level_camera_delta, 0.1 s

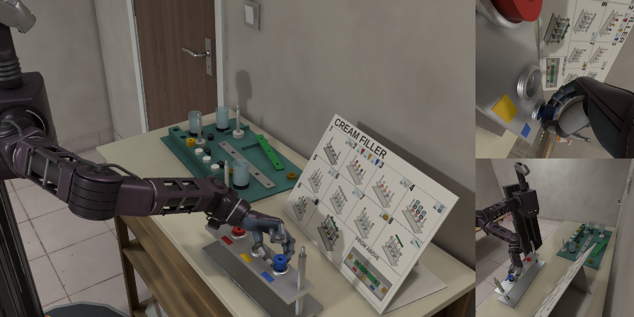R 82 749 819, 35 58 -74, 90 1 43, 22, tips 13 22 104, 20 56 105, 5 56 105, -8 35 47, -18 35 43. Base. Camera 862, 0 52 85, 100 1 0

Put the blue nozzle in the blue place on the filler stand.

R500506501500500500485t501514496i499493498m500493497r500500500l500500500 B500500500
